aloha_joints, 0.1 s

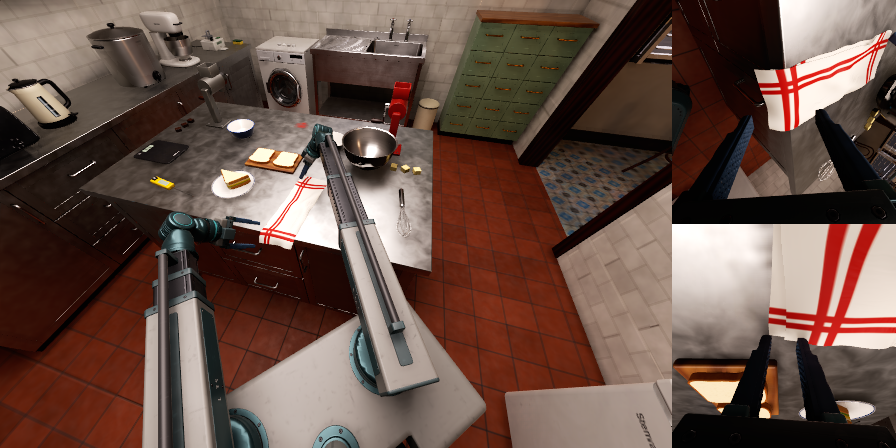R joints 17 169 170 23 -79 -60, 830 -318 25, 30 31 -90, -66 75 4, 28. L joints -3 42 42 42 -80 -143, 568 -16 66, 14 -67 -73, 56 -56 61, 70. Torso joints 652. Camera 28 -38 696, 54 -31 -78, -49 -87 0
[-0.055, 0.042, 0.042, 0.732, -1.395, -2.501, 0.87, 0.303, 0.169, 0.170, 0.404, -1.371, -1.053, 0.35, 0.652]

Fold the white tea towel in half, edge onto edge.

[-0.054, 0.042, 0.042, 0.732, -1.395, -2.501, 0.87, 0.279, 0.171, 0.172, 0.324, -1.375, -0.967, 0.35, 0.652]
